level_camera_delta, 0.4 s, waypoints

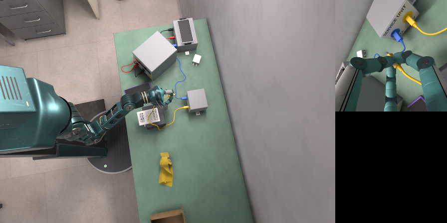R 16 1121 311, 68 69 23, -66 72 -21, 2, tips 0 -3 147, 11 6 151, -11 6 150. Base. Camera 1253, 0 98 19, 100 0 0

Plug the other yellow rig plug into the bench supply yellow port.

R498500503500500500510t500503498i467487474m533488474 B493500544
